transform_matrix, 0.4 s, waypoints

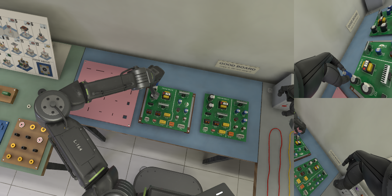R 439 -200 356, 0 0 -100, 97 26 0, 29, tips 13 10 104, 12 68 105, 6 37 63, -8 34 56, -18 32 50. L 533 189 99, -1 2 -100, -88 47 2, 5, tips 13 -27 104, 13 -50 105, 6 -38 53, -9 -34 48, -18 -34 44. Base. Camera 152 145 1009, 31 7 -95, 22 -98 0
right matrix: -0.257 0.966 0.001 0.439 0.966 0.257 -0.001 -0.200 -0.001 0.001 -1.000 0.356; gripper: 0.029; thumb: 0.013 0.010 0.104; index: 0.012 0.068 0.105; middle: 0.006 0.037 0.063; ring: -0.008 0.034 0.056; little: -0.018 0.032 0.050
left matrix: -0.471 -0.882 -0.012 0.533 -0.882 0.470 0.017 0.189 -0.010 0.019 -1.000 0.099; gripper: 0.005; thumb: 0.013 -0.027 0.104; index: 0.013 -0.050 0.105; middle: 0.006 -0.038 0.053; ring: -0.009 -0.034 0.048; little: -0.018 -0.034 0.044
base: 0.000 0.000 0.000

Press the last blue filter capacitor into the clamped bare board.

right matrix: -0.257 0.966 0.001 0.439 0.966 0.257 -0.001 -0.199 -0.002 0.001 -1.000 0.356; gripper: 0.030; thumb: 0.013 0.009 0.104; middle: 0.006 0.037 0.062; ring: -0.008 0.034 0.054; little: -0.018 0.033 0.050
left matrix: -0.947 -0.321 -0.002 0.516 -0.321 0.947 0.002 0.127 0.001 0.003 -1.000 0.100; gripper: 0.000; thumb: 0.015 -0.038 0.100; index: 0.015 -0.039 0.101; middle: 0.006 -0.037 0.053; ring: -0.008 -0.034 0.048; little: -0.017 -0.034 0.044
